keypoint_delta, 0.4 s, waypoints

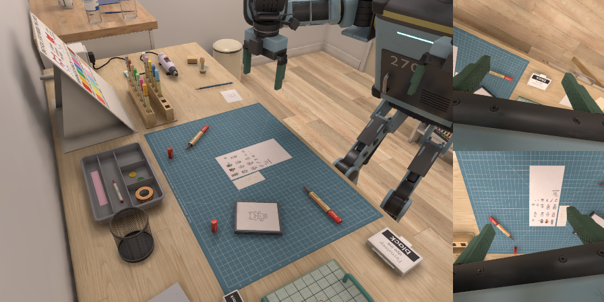R 103 411 798, 0 100 0, 65 0 -76, 110. L 474 360 598, 0 100 0, 65 0 -76, 110. Base. Camera 652, 1 65 76, 100 -1 0

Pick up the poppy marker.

R499501498500500501500500501 L499501498500499501500499501 B612527433
